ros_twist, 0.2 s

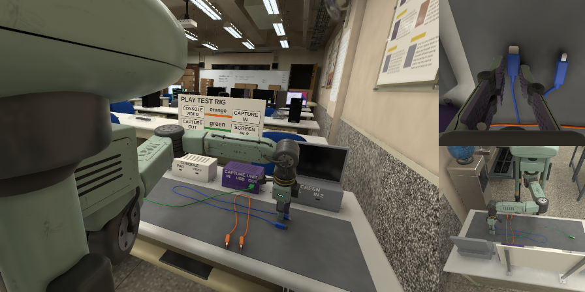R 692 -279 26, 30 -5 -95, -94 13 -31, 20. Base. Camera 39 -276 435, 90 33 -28, 36 -93 5

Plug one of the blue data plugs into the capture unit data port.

twist: {linear: {x: 0.006, y: 0.002, z: -0.016}, angular: {x: 0.00, y: 0.00, z: 0.00}}
gripper: {position: 0.020}
cmd_vel: {linear: {x: 0.000, y: 0.000}, angular: {z: 0.00}}
